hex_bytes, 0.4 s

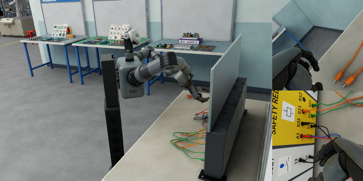R 445 717 1572, 96 23 17, -10 82 -57, 37, tips 17 20 124, 26 73 125, 6 74 125, -13 41 67. L 369 827 2009, 0 100 1, -72 1 -70, 14, tips 18 -25 107, 26 -67 109, 6 -44 75, -13 -40 67. Base. Camera 921, -2 39 92, 100 6 0

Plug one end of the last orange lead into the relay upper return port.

8008008008008008009E58008008008008008008008008008008008008B289CA628087F831DDB4800800800800800800800800800800800800800800800
